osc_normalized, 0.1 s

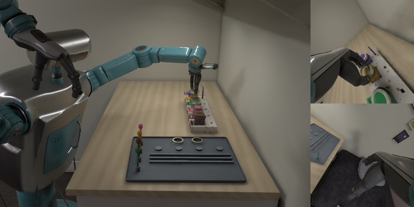R 444 -314 360, 0 0 -100, 100 0 0, 96, tips 15 -12 123, 21 106 124, 4 106 125. L 599 540 109, 1 0 -100, 38 -92 0, 39, tips 15 -20 124, 24 -74 125, 6 -74 125. Base. Camera 880 -840 566, -32 88 -36, 94 34 0

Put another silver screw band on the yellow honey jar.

[0.000, 0.000, 0.000, 0.000, 0.000, 0.000, -1.00, 0.000, 0.000, 0.000, 0.000, 0.000, 0.000, 0.000, 0.000, 0.000, -0.007, 0.008, -0.021, -0.005, -0.002, 0.004, 0.48, 0.000, 0.000, 0.000, 0.000, 0.000, 0.000, 0.000, 0.000, 0.000, 0.000, 0.000, 0.000]
